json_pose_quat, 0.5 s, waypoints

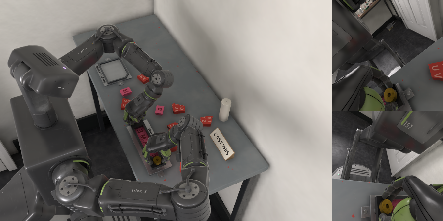R 327 -106 59, 0 0 -100, -84 53 0, 29, tips 13 26 124, 25 70 125, 7 70 125, -9 41 56, -22 42 51. L 329 103 59, 0 0 -100, 100 -3 0, 29, tips 17 -26 124, 24 -71 125, 6 -69 125, -10 -41 57, -22 -41 51. Base. Camera 78 -719 1116, 27 59 -76, 91 -42 0
{"right": {"position": [0.327, -0.106, 0.059], "rotation": [0.000, -0.482, 0.876, 0.001], "gripper": 0.029, "thumb": [0.013, 0.026, 0.124], "index": [0.025, 0.070, 0.125], "middle": [0.007, 0.070, 0.125], "ring": [-0.009, 0.041, 0.056], "little": [-0.022, 0.042, 0.051]}, "left": {"position": [0.329, 0.103, 0.059], "rotation": [0.002, -0.717, -0.697, 0.000], "gripper": 0.029, "thumb": [0.017, -0.026, 0.124], "index": [0.024, -0.071, 0.125], "middle": [0.006, -0.069, 0.125], "ring": [-0.010, -0.041, 0.057], "little": [-0.022, -0.041, 0.051]}, "base": [0.000, 0.000, 0.000]}

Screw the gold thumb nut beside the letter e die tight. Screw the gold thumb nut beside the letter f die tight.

{"right": {"position": [0.326, -0.106, 0.059], "rotation": [0.001, -0.483, 0.876, 0.000], "gripper": 0.036, "thumb": [0.015, 0.021, 0.125], "index": [0.024, 0.072, 0.125], "middle": [0.006, 0.073, 0.125], "ring": [-0.010, 0.040, 0.065], "little": [-0.021, 0.040, 0.058]}, "left": {"rotation": [0.001, -0.716, -0.698, -0.001], "gripper": 0.036, "thumb": [0.015, -0.021, 0.124], "index": [0.024, -0.072, 0.125], "middle": [0.007, -0.072, 0.125], "ring": [-0.010, -0.040, 0.063], "little": [-0.021, -0.039, 0.058]}}
